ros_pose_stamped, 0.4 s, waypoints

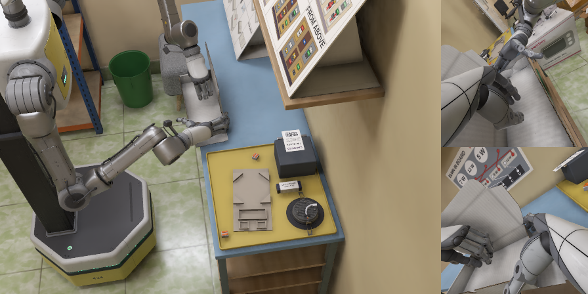R 563 -80 836, 14 95 -28, 99 -14 0, 104, tips 6 -35 118, 25 137 118, 6 137 118, -12 140 112. L 570 29 843, 10 -1 -99, -19 98 -3, 24, tips 15 -30 134, 25 -71 135, 6 -71 135, -11 -71 131. Base. Camera 526 -1346 2170, 5 64 -77, 99 -14 -6
right_pose: {position: {x: 0.5628, y: -0.0797, z: 0.8361}, orientation: {x: -0.605, y: -0.523, z: -0.453, w: 0.394}}
right_gripper: {position: 0.1037}
right_thumb: {thumb_x: 0.0061, thumb_y: -0.0352, thumb_z: 0.1177}
right_index: {index_x: 0.0248, index_y: 0.1368, index_z: 0.1177}
right_middle: {middle_x: 0.0061, middle_y: 0.1367, middle_z: 0.1181}
right_ring: {ring_x: -0.0116, ring_y: 0.1396, ring_z: 0.1118}
left_pose: {position: {x: 0.5702, y: 0.0289, z: 0.8428}, orientation: {x: -0.095, y: 0.994, z: -0.010, w: 0.050}}
left_gripper: {position: 0.0242}
left_thumb: {thumb_x: 0.0152, thumb_y: -0.0304, thumb_z: 0.1345}
left_index: {index_x: 0.0250, index_y: -0.0706, index_z: 0.1353}
left_middle: {middle_x: 0.0064, middle_y: -0.0708, middle_z: 0.1354}
left_ring: {ring_x: -0.0113, ring_y: -0.0712, ring_z: 0.1311}
base: {forward: 0.0000, left: 0.0000, turn_left: 0.000}

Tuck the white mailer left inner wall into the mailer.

right_pose: {position: {x: 0.5628, y: -0.0800, z: 0.8359}, orientation: {x: -0.605, y: -0.523, z: -0.455, w: 0.392}}
right_thumb: {thumb_x: 0.0057, thumb_y: -0.0345, thumb_z: 0.1180}
right_index: {index_x: 0.0249, index_y: 0.1362, index_z: 0.1174}
right_middle: {middle_x: 0.0061, middle_y: 0.1365, middle_z: 0.1180}
right_ring: {ring_x: -0.0113, ring_y: 0.1398, ring_z: 0.1115}
left_pose: {position: {x: 0.5698, y: 0.0271, z: 0.8380}, orientation: {x: -0.093, y: 0.994, z: -0.010, w: 0.050}}
left_gripper: {position: 0.0544}
left_thumb: {thumb_x: 0.0123, thumb_y: -0.0139, thumb_z: 0.1335}
left_index: {index_x: 0.0250, index_y: -0.0878, index_z: 0.1353}
left_middle: {middle_x: 0.0064, middle_y: -0.0870, middle_z: 0.1354}
left_ring: {ring_x: -0.0114, ring_y: -0.0884, ring_z: 0.1312}
base: {forward: -0.0002, left: 0.0006, turn_left: 0.000}
